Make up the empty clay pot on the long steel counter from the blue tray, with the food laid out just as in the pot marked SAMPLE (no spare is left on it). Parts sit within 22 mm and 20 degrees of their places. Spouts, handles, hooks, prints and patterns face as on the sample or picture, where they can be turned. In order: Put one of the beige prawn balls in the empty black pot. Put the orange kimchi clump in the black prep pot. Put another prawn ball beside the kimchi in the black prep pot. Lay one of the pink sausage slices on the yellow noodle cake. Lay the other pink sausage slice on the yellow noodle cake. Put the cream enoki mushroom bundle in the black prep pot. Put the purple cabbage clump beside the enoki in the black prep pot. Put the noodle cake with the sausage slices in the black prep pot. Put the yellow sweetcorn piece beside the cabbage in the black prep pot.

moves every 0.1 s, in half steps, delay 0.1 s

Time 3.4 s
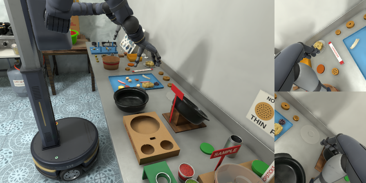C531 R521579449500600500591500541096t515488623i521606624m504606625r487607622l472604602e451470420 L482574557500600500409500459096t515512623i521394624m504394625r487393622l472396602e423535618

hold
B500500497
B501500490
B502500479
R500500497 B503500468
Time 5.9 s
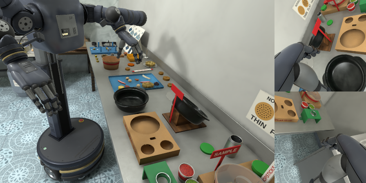C531 R437579352500600500589500453096t515488623i521606624m504606625r487607622l472604602e372470389 L498574449500600500411500546096t515512623i521394624m504394625r487393622l472396602e510535534

L502500504
hold
R500500500
hold
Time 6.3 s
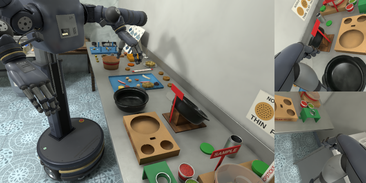C531 R437578352500600500588500453096t515488623i521606624m504606625r487607622l472604602e371470390 L498574449500600500412500547096t515512623i521394624m504394625r487393622l472396602e511536533

hold
hold
L503500503
L519502508500502500500
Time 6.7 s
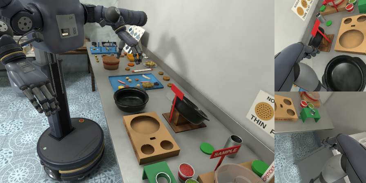C531 R437579352500600500588500453096t515488623i521606624m504606625r487607622l472604602e371470390 L498574449500600500412500547096t515512623i521394624m504394625r487393622l472396602e511536533

L539504515500508500500
L563508525500516500500
L584512535500524500500
L597512541497532500500
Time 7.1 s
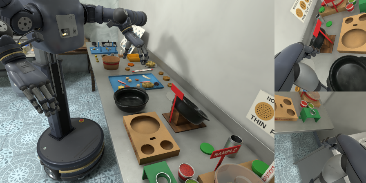C531 R437579352500600500588500453096t515488623i521606624m504606625r487607622l472604602e371470390 L508575452500600501416500554096t515512623i521394624m504394625r487393622l472396602e511537541

L604512542497540500500
L605514543498548499500
L604514542501550498500e486506559
L604514542501550498500e489504541
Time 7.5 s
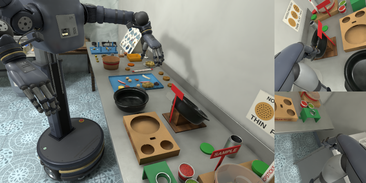C531 R437578352500600500588500453096t515488623i521606624m504606625r487607622l472604602e371470390 L529578462499600500437500577096t515512623i521394624m504394625r487393622l472396602e508540559

L605512540498550499500e494506519
L601514539498544499500
L595512537498538499500
L582510533501530498500
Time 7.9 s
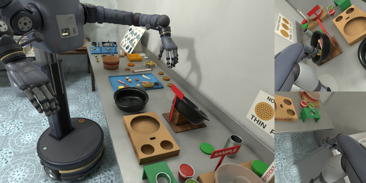C531 R437579352500600500588500453096t515488623i521606624m504606625r487607622l472604602e371470389 L551581470499600500465500594096t515512623i521394624m504394625r487393622l472396602e507541563

L569508527500522497500
L553508521500514497500
L538506517501508498500
L521502510
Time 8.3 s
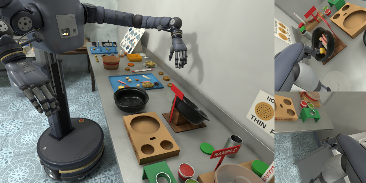C531 R437579352500600500588500453096t515488623i521606624m504606625r487607622l472604602e371470389 L565583476500600499479500598096t515512623i521394624m504394625r487393622l472396602e508543558

L507500504
hold
hold
hold
L500500500r500502500
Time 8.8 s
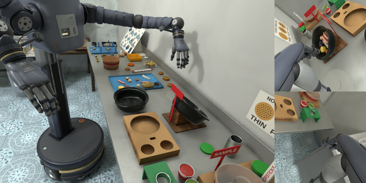C531 R437579352500600500588500453096t515488623i521606624m504606625r487607622l472604602e371470389 L567583477500600500480500598096t515512623i521394624m504394625r487393622l472396602e509543556

Li501500500m501500500r500520501l501508504
Li502500500r501552487l503537506
Li502500500m502500500r502563457l507561486
Lr502543447l506555457
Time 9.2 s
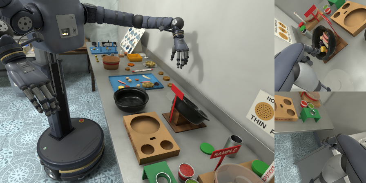C531 R437579352500600500588500453096t515488623i521606624m504606625r487607622l472604602e371470389 L567583477500600500480500598096t515512623i522395624m505394625r488431617l473419609e509543556

Lr502515460l505527453
Li501500500r501501486
Lr500500498l500499493
L499502502t500496501i500507501m500504500r500500497l500500497
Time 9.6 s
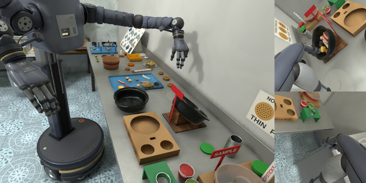C531 R437579352500600500588500453096t515488623i521606624m504606625r487607622l472604602e371470389 L567583477500600500480500598096t515512623i524394624m506394625r490460569l479461562e509543556

L489510507t500488501i500515501m500512500
L477522512t500489501i500514501m500512500
L462536520500500497500t500487500i500511500m500512500
L450548528501498493500t500488500i500511500m500512500
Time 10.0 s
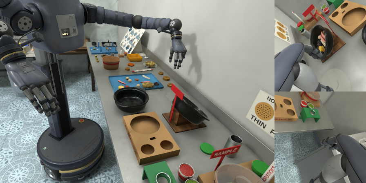C531 R437579352500600500588500453096t515488623i521606624m504606625r487607622l472604602e371470389 L563586478500600500480500598079t515501624i524409626m506405625r490460566l479461560e508545559

L439558535502498491500t500487500i500511500m500512500e473514574
L432564536502498491500t500487500i500511500m500512500e469508576
L429566537501498490500t500489500i500505500m500512500
L432566536502498489500t500497500i500505500m500505500
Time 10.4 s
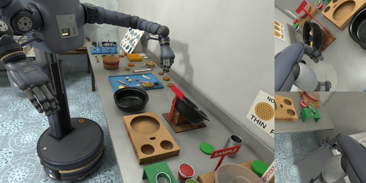C531 R437579352500600500588500453096t515488623i521606624m504606625r487607622l472604602e371470390 L550599486507600502478500598050t515486624i524422626m506420625r490460566l479461560e503548574

L432566536503498487500t500498500m500505500
L430566535503498487500t500501500i500501500m500501500
L430566535502498489500t500493499i500503499m500505499r500500499l500500499
L432564536502498489500t500498500i500501500m500501500r500499500l501500500
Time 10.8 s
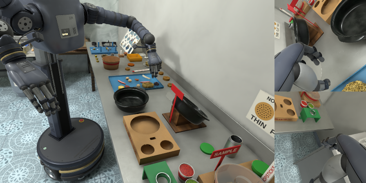C531 R437579352500600500588500453096t515488623i521606624m504606625r487607622l472604602e371470390 L536613493517598504477500597043t515483624i524425626m506426625r490460566l478461560e495550586

L438562536502498491500t500494499i500504499m500503499r500500499
L444556531504498493500t500501500i500499500m500499500r500500501l500500501
L452548525502498494500i500499500
L458540522501500496500
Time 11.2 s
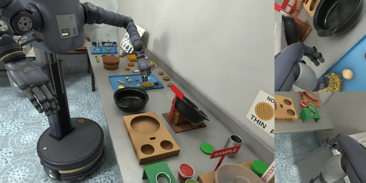C531 R437579352500600500588500453096t515488623i521606624m504606625r487607622l472604602e371470390 L523626500523597506475500597036t515479624i524427625m506428625r490460566l479461560e489553594

L467532520
L477524515501500498500r500500499
L486514507
hold
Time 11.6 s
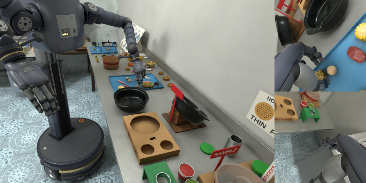C531 R437579352500600500588500453096t515488623i521606624m504606625r487607622l472604602e371470390 L517632504525597506475500597039t515480624i524426625m506427625r490460566l478461560e485554597

hold
hold
L500516500
L497532500
L497536500
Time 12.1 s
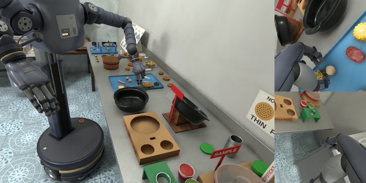C531 R437579352500600500588500453096t515488623i521606624m504606625r487607622l472604602e371470390 L516633504525597507475500597039t515480624i524426625m506427625r490460566l478461560e485555596

L498528499t500497500i500504500m500503500
L498516499t500496500m500504500
L500508500i500504500
Lt500497500i500504500m500504500
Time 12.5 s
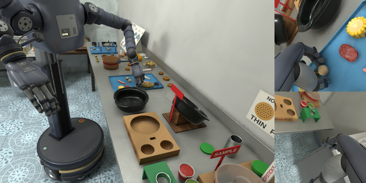C531 R437579352500600500588500453096t515488623i521606624m504606625r487607622l472604602e371470390 L516639503525597507475500597034t515478624i524429625m506429625r490460566l478461560e485558595

Lt500497500i500504500m500504500
Li500504500m500504500
Lt500497500i500505500m500504500
Lt500497500m500504500
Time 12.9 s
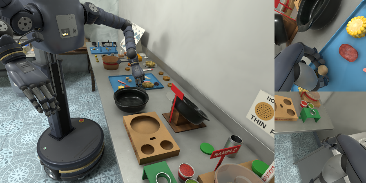C531 R437579352500600500588500453096t515488623i521606624m504606625r487607622l472604602e371470390 L516639503525597506475500597026t515475624i524433625m506434625r490460566l478461560e485559595

Lt500497500i500505500m500504500
Lt499497500i500505500m500504500
Lt499501500i500505500m500499500
L502498501i500506500
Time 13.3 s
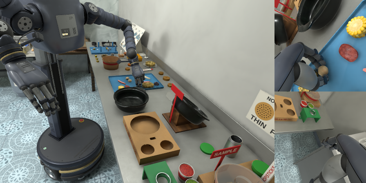C531 R437579352500600500588500453096t515488623i521606624m504606625r487607622l472604602e371470390 L516639503525597506475500597020t515473624i524437626m506437625r490460566l478461560e485559595

L502480501t501496499i500501499m500502499l501500499
L500458500t501494499r500499498l501499498
L499440492498496499500r500500497l501500497
L498432477498492499500i499501500
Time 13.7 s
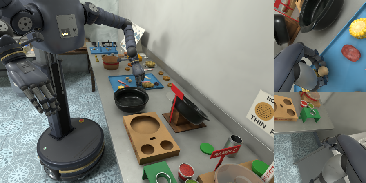C531 R437579352500600500588500453096t515488623i521606624m504606625r487607622l472604602e371470390 L516635504525597507475500597019t515473624i524439625m506438625r490460565l479461559e485556596

L495440454500486500500t501497500i499502500r500500498l500500498e525500471
L493456425502480501500
L492470401500472500500
L491476390500466500500
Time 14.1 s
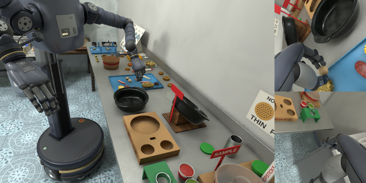C531 R437578352500600500588500453096t515488623i521606624m504606625r487607622l472604602e371470390 L515623494524597509466500594019t516472624i523438626m506438625r490460562l479461556e490557591

L491478387500464500500
L490480392500464500500
L490496410501470498500
L493516434501478498500e507530411
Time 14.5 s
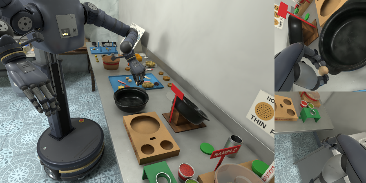C531 R437579352500600500588500453096t515488623i521606624m504606625r487607622l472604602e371470390 L514619471521597514443500582019t516472625i523438626m506438625r490460562l479461556e499569565

L497544461500484500500e497528445
L498564477498486499500e487534466
L499572492498490499500e483534483
L500564497500494500500
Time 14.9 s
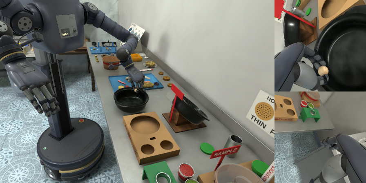C531 R437579352500600500588500453096t515488623i521606624m504606625r487607622l472604602e371470390 L513627461519597518432500573019t516472625i523438626m506438625r490460562l479461556e499577551

L500552500500498500500
L500536500
L499518502
Lt499497499m500501500r500499499
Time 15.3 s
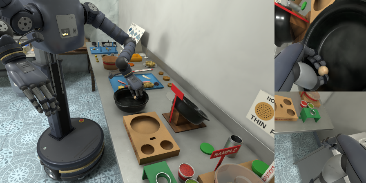C531 R437579352500600500588500453096t515488623i521606624m504606625r487607622l472604602e371470390 L513638461518597518430500571019t516472625i523438626m506438625r490460562l479461556e496581550

Lt500499500i500501500r500500499
L500498500t500501500i500499500m500499500r500501500
Lt501502500i500498500m500498500r500500501
Lt500504500i500496500m500496500
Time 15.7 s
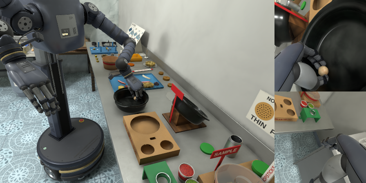C531 R437579352500600500588500453096t515488623i521606624m504606625r487607622l472604602e371470390 L513638461519597518430500571020t515473625i523438626m506438625r490460562l479461556e496582550

Lt500504500i500496500m500496500
Lt500501500i500495500m500496500r500500501l500500501
L500496500r500500502l500500502
L500478500t500499500
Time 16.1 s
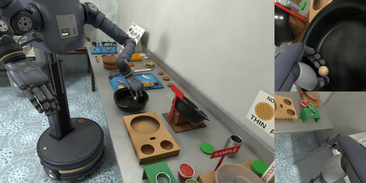C531 R437579352500600500588500453096t515488623i521606624m504606625r487607622l472604602e371470390 L513638461519597518430500571028t515476625i523433626m506433625r491459563l479461556e496581550

L499454502500498500500m500499500r500500502l500500502
L500430506499490502500
L501418511497482503500e517472499
L503432527497478503500r499500501l500500501
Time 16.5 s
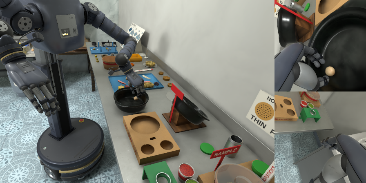C531 R437579352500600500588500453096t515488623i521606624m504606625r487607622l472604602e371470390 L513629461518597518428500569029t516476625i523431626m506432625r491460565l479461559e497579550

L503456545496472505500t499503500i500496500m500496500
L503484574493460505500t499505500i500494500m500494500
L503504598490448505500
L505520615489436507500t500503500
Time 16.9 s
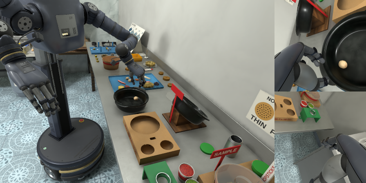C531 R437579351500600500588500453096t515488623i521606624m504606625r487607622l472604602e371470389 L513619470511598517415501552034t515478625i523428626m506428625r490460566l478461560e498576556

L505528617488428505500e469506576
L504530619487426502500e468500578
L505530617486428501500e463496577
L503528613487436500500e462490575
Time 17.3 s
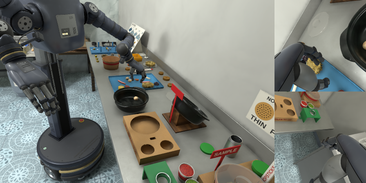C531 R437579352500600500588500453096t515488623i521606624m504606625r487607622l472604602e371470389 L513624495501599510400500504040t515480625i523425626m506426625r490460566l478461560e491577572

L501528609489444498500e463482571
L502524596493456496500e468476565
L502520581496468499500
L502514562497480500500
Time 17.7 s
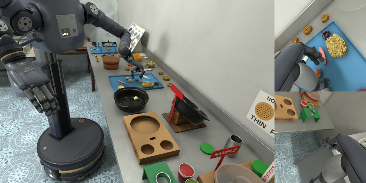C531 R437579352500600500588500453096t515488623i521606624m504606625r487607622l472604602e371470389 L513630518500600501407500463040t515480625i523425626m506426625r490460566l478461560e483574588

L499512547498488499500
L499506526
hold
hold
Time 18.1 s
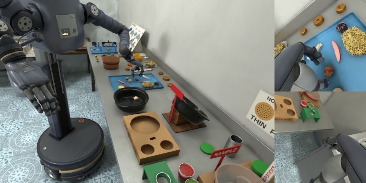C531 R437579352500600500588500453096t515488623i521606624m504606625r487607622l472604602e371470389 L513633528500600500411500454040t515480625i523425626m506426625r490460566l478461560e480569595

hold
hold
L500518500
L500534500
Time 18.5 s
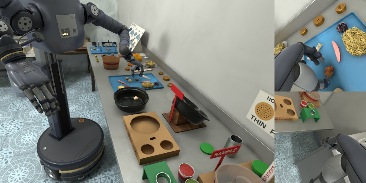C531 R437579352500600500588500453096t515488623i521606624m504606625r487607622l472604602e371470390 L513633528500600500411500454040t515480625i523425626m506426625r490460566l478461560e480569595

L500538500
L500530500t500495500i500506500m500504500
L500516500t500494500m500505500
L500506500t500494500i500507500
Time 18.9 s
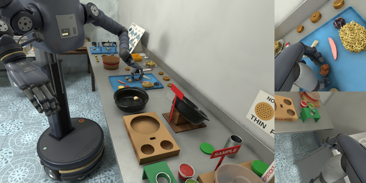C531 R437579352500600500588500453096t515488623i521606624m504606625r487607622l472604602e371470390 L513639528500600500411500454038t515480625i523426626m506426625r490460566l478461560e479572594

Lt500495500i500507500m500505500
Lt500495500i500507500m500505500
Lt500499499i500502499m500505500
L500504500m500505500
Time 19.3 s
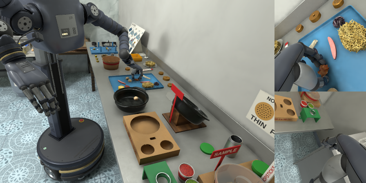C531 R436579352500600500588500453096t515488623i521606624m504606625r487607622l472604602e371470389 L513640528500600500411500454027t515475625i524433626m506433625r490460566l478461560e479572594

Lm500505500
Lt501500500m500505500
Li500501500m500505500
Lt501497500m500501500
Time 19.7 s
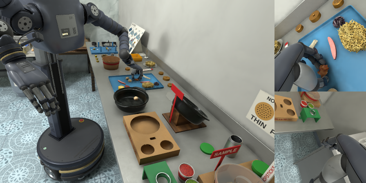C531 R437579352500600500588500453096t515488623i521606624m504606625r487607622l472604602e371470389 L514640528500600500411500454025t514476624i524433625m506438625r490460566l478461560e479572594

Lm500499500r500500498l501500498
hold
L500502500r500500497l501500498
L500496500
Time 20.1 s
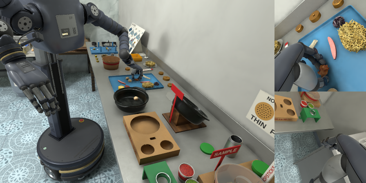C531 R437579352500600500588500453096t515488623i521606624m504606625r487607622l472604602e371470389 L513640528500600500411500454025t515476624i524433625m506438625r490460565l479461558e479572594

L500488500
L500478500t500497499i500503499m500503499l500500499
L500472500
L500468500
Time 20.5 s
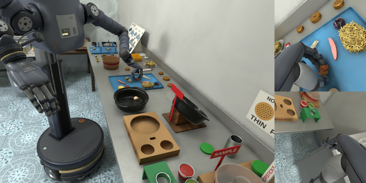C531 R437579352500600500588500453096t515488623i521606624m504606625r487607622l472604602e371470390 L514638528500600500411500454025t515475624i524433625m506438626r490460563l479461557e479571594

L500466500
L500472500
L500480500
L500490500
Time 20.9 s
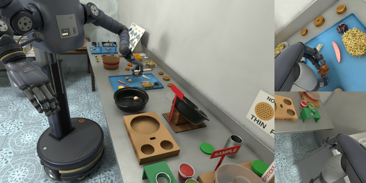C531 R437579352500600500588500453096t515488623i521606624m504606625r487607622l472604602e371470390 L513631528500600500411500454024t515476624i524434625m506439625r490460563l479461557e480569595

L500496500
hold
hold
L498486496500502500500
L496472483502506501500
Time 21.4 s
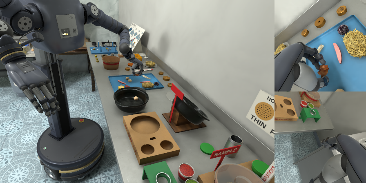C531 R437579352500600500588500453096t515488623i521606624m504606625r487607622l472604602e371470390 L514630528500600500411500454024t515476624i524434625m506439625r490460563l479461557e480569595

L490470457502514501500e519510474
L482478429502522501500e526528454
L476484405503532500500e529542435
L470488390504544501500e530544425
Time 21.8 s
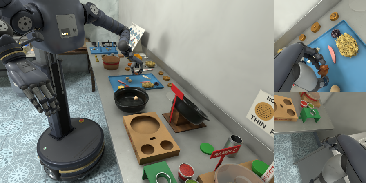C531 R437578352500600500588500453096t515488623i521606624m504606625r487607622l472604602e371470390 L511624519500600501407500463024t515476624i524434625m506439625r490460563l479461557e483571590

L468488383504554501500e529536423
L470488385504560501500e527526423
L470488385503564500500e527514423
L468488383504566498500e527508426
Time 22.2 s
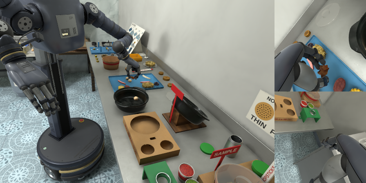C531 R437579352500600500588500453096t515488623i521606624m504606625r487607622l472604602e371470390 L505622495500600504400500499024t515476624i524434625m506439625r490460563l479461557e490579573

L468490383504566498500t500496500i499501500m500501500e525504424
L468490383504566498500e524500423
L470492385504564498500e521496423
L468494386501560498500e517494422
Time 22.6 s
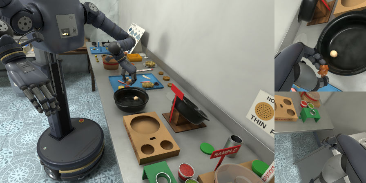C531 R437579352500600500588500453096t515488623i521606624m504606625r487607622l472604602e371470389 L499620470504600508411500547024t515476624i524434625m506439626r490460563l479461557e495580556

L471506396501550498500
L475520410501540498500
L482542438498530499500
L490562462498522499500
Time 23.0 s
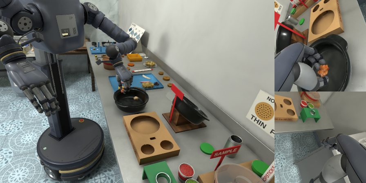C531 R437579352500600500588500453096t515488623i521606624m504606625r487607622l472604602e371470390 L493621448508599508435499576024t515475624i523434625m506438626r490460563l479461557e498580540

L497572485500514500500
L498568496500508500500e488516505
L500554500
L499538502499502502500
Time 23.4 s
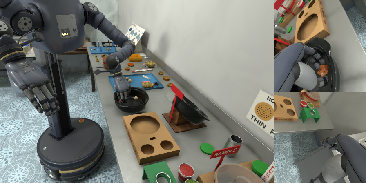C531 R437578352500600500588500453096t515488623i521606624m504606625r487607622l472604602e371470390 L492634442510599507445500584024t515475625i523434625m506438626r490460563l479461557e495584538

L499520502
hold
hold
hold
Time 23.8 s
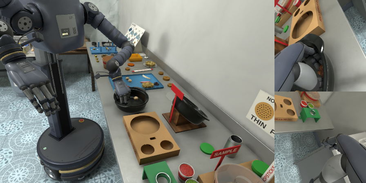C531 R437579352500600500588500453096t515488623i521606624m504606625r487607622l472604602e371470389 L492639442510599506446500584024t515476625i523434625m506439626r490460563l479461557e494585539

Lt500497499i500501500
Lt500499500m500501500
Lt500501500i500499500m500499500
Lt500502500i500498500m500498500
